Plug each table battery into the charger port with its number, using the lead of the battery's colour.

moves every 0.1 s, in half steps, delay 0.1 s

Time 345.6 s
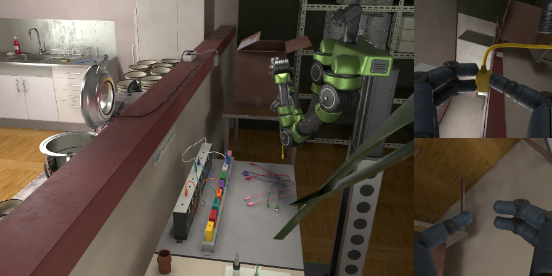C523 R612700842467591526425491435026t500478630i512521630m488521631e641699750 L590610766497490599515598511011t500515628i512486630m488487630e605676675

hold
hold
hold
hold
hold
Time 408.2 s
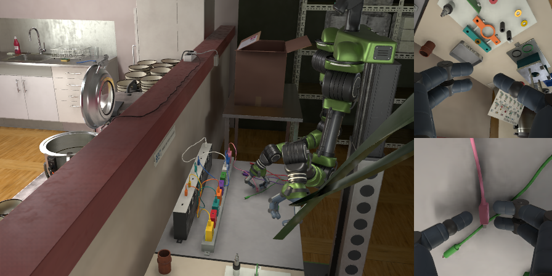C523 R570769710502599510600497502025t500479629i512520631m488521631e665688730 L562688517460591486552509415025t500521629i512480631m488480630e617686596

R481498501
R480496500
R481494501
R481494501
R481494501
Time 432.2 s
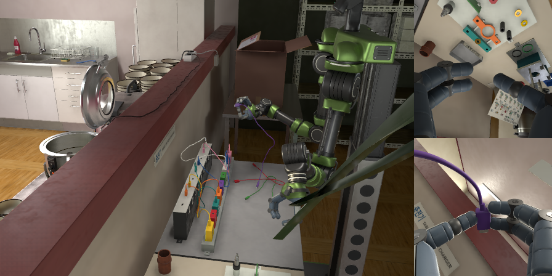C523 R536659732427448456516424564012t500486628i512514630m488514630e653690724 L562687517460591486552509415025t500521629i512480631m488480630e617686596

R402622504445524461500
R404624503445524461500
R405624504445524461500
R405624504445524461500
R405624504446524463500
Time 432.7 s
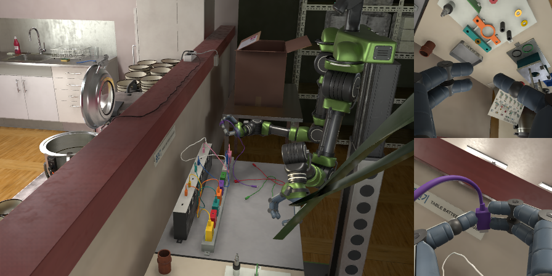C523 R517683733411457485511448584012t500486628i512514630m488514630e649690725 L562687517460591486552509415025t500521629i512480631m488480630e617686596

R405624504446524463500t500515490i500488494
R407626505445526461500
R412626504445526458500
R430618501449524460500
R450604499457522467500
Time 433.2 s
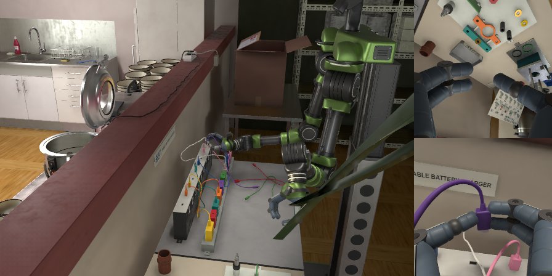C523 R497709735403482514517480596011t500486627i512515630m488514630e636689728 L562687517461591486552509415025t500521629i512480631m488480630e617686596

R473572500471516477500
R488538501
Rt500513492m500488494
Rt500510495i500491496m500491496
hold
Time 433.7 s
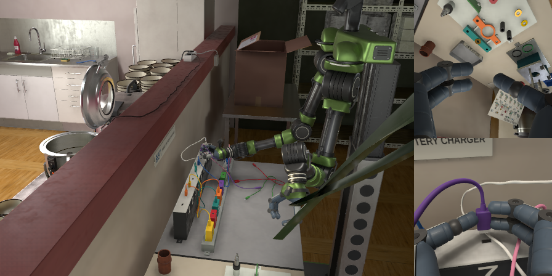C523 R490724735403502526525496597011t500486627i512515630m488514630e627687728 L562688517460591486552509415025t500521629i512480631m488480630e617686596

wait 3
R501498502
hold
hold
R504510505501502502500
R506522505502504503500
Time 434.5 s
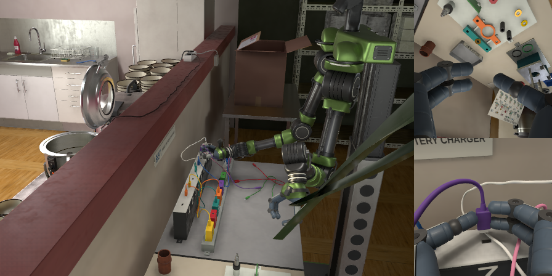C523 R490724735403502525525496597012t500486628i512515631m488515631e627687728 L562688517460591486552509415025t500521629i512480631m488480630e617686596

R506526505
R502520503
R500514503501500502500
R500512503
R502512503t500512493i500489494m500488494
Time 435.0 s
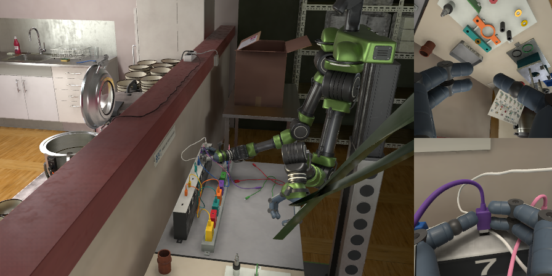C523 R490728735404500527527495596012t500486628i512515631m488515631e625686728 L562688517460591486552509415025t500521629i512480631m488480630e617686596

R502512503t500514491i500487493m500487493
R501514502t500515490i500486492m500486492
R501518502
R503522500
R504524502
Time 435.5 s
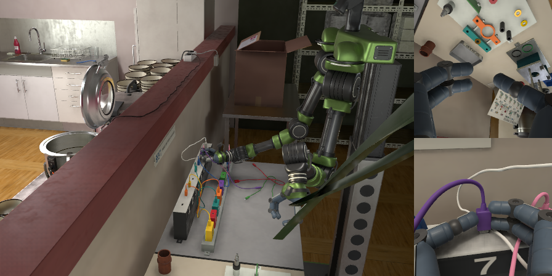C523 R490729735404499527527494596011t500487627i512515631m488514630e623686729 L562687517460591486552509415025t500521629i512480631m488480630e617686596

R504526502
R502526503
R502526503
hold
R502516503
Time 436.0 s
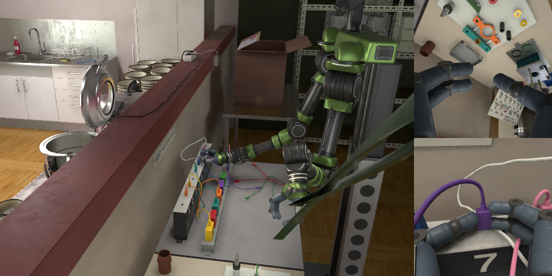C523 R490731735404499527527494596011t500487627i512515631m488515630e621685729 L563687517460591486552510415025t500521629i512480631m488480630e617686596

R502508503
R502506503
hold
hold
hold
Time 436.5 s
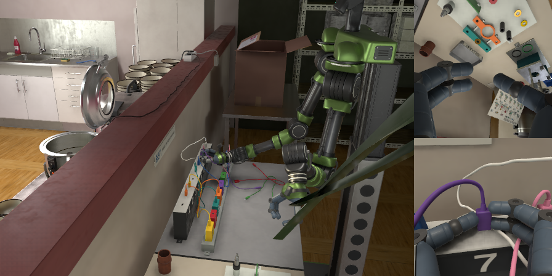C523 R490730735404500527527494596011t500487627i512515631m488515630e623686729 L562688517460591486552509415025t500521629i512480631m488480630e617686596

R501502502m500486493
R503498500499500498500t500510495i500491495m500491495
R516490496496498491500t500499500i500499498m500499498
R535482494496498484500t500493503i500505500m500505500
R551474505501492474500t500492503i500506500m500505500
R558468522511488470500t500492502i500506501m500505500
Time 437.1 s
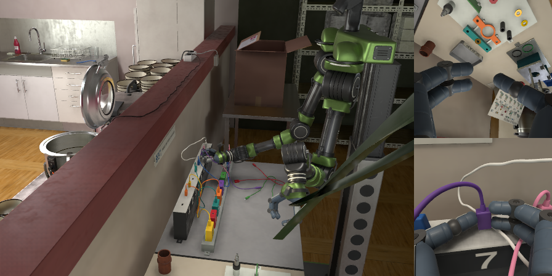C523 R492730735404504526526494596015t500484628i512516630m488517631e627687728 L562688517461591486552509415025t500521629i512480631m488480630e617686596

R560464543523478464500t500496500i500503500
R563466560534470458500t500499500m500501500
R566468571541464454500
R566472575543462454500t500501500i500499500m500499500
R561472572541462458500
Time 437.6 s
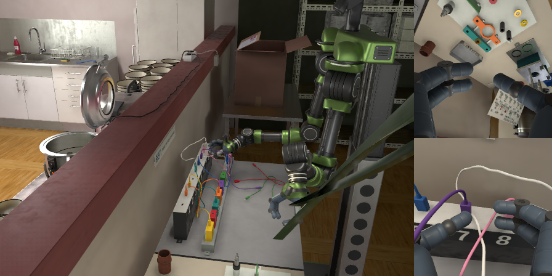C523 R504723741404525513506474596026t500478629i512521630m488521631e640689728 L562687517460591486552509415025t500521629i512480631m488480630e617686596

R556474564538464463500
R542480544527474473500
R523488525
R510496507505494494500
hold
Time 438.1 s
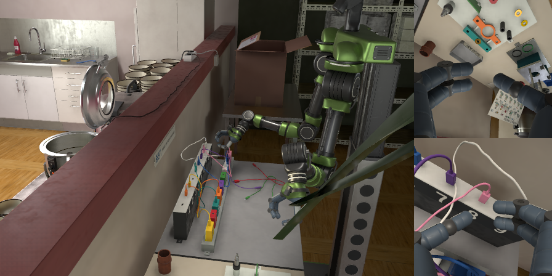C523 R514719753411546501477454586025t500478629i512520630m488521631e638689731 L562687517460591486552509415025t500521629i512480631m488480630e617686596

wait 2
R501498502
R503498500
R520502490497500492500
R545506477497502482500
R577512460494506467500
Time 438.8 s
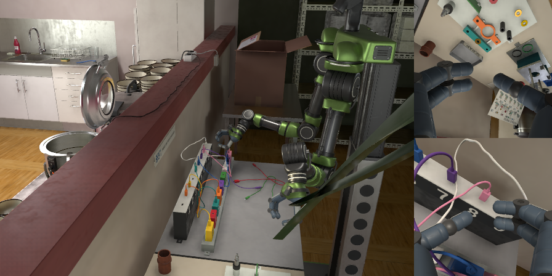C523 R515719752412548500475455586025t500478629i512520630m488520631e638689731 L562687517460591486552509415025t500521629i512480631m488480630e617686596

R602518446492508459500
R616528439491510453500
R618538435491510450500
R615552437493510449500
R608564437493510449500
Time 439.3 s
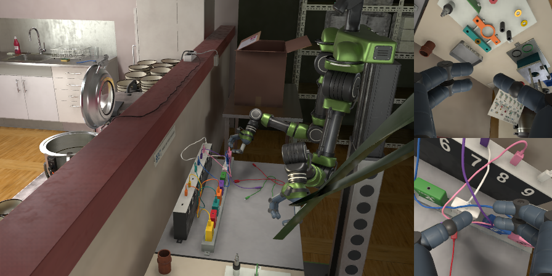C523 R536725740431572502469468590025t500478629i512520630m488520631e649690726 L562687517460591486552509415025t500521629i512480631m488480630e617686596

R600576440493510449500
R594586442494510447500
R587594443494510447500
R581600442494512447500
R577604442496512446500
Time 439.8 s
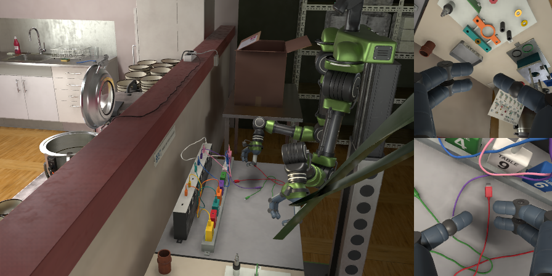C523 R556742728461592502467484593025t500478629i512520630m488520631e656690724 L562687517460591486552509415025t500521629i512480631m488480630e617686596

R572606443496512446500
R559600452497510451500
R544590466498510460500
R528562480500508473500
hold
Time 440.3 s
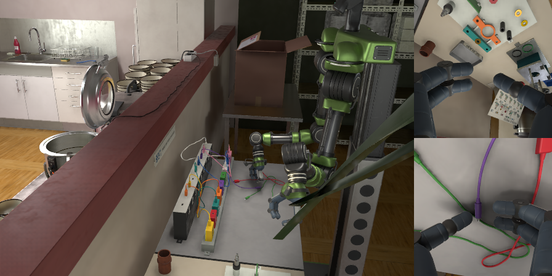C523 R570764717497600502472497596025t500478629i512520630m488520631e651690725 L562688517461591486552509415025t500521629i512480631m488480630e617686596

hold
R503502500499500498500
hold
hold
hold
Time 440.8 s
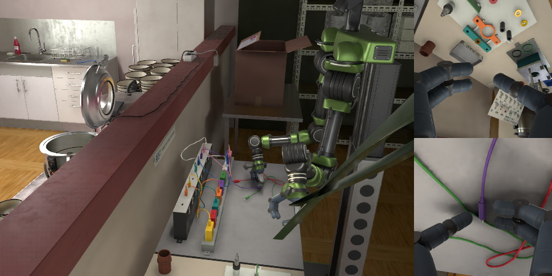C523 R571766717500600502473498596025t500478629i512520630m488520631e650690725 L562687517460591486552509415025t500521629i512480631m488480630e617686596

hold
R504510502t500502500i500498500m500498500
R505522504t500502499i500499500
R507530503501502502500t500507497i500495498m500495498
R504532502t500503499i500498499m500498499
R503532500t500507497i500494498m500494498
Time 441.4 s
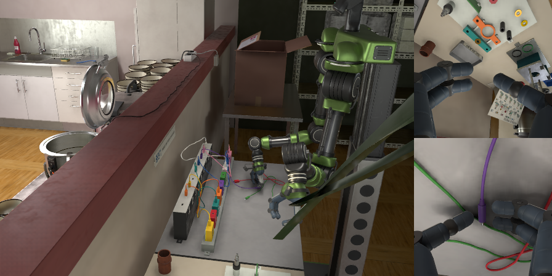C523 R571769717499600502473498596020t500481628i512518630m488518630e649690725 L562688517460591486552509415025t500521629i512480631m488480630e617686596

R503530500t500498502i500501501m500501501
R501522502
hold
Rt500501503i500497501m500496501
Rt500502503
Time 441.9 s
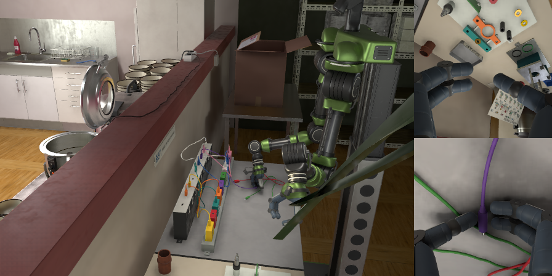C523 R571773717499600503474497596016t500485627i512517630m488517630e648690725 L562687517460591486552509415025t500521629i512480631m488480630e617686596

R502506503500500500500i500495500
R502508503t500503502i500495500m500495500
Rt500503502i500495500m500495500
Rt500497502i500498500m500499500
Rt500503499i500496498m500496498
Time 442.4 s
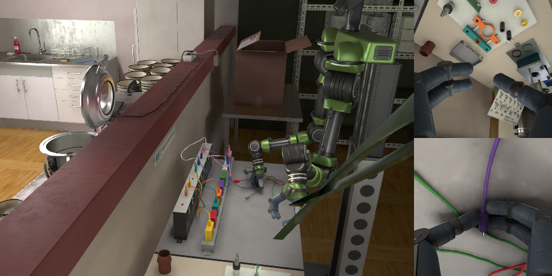C523 R571773717499600502474498596007t500488628i512512631m488512631e648690725 L562688517460591486552509415025t500521629i512480631m488480630e617686596

Rt500509495i500492495m500491495
Rt500513492i500489494m500488494
hold
hold
R497472500497500510500
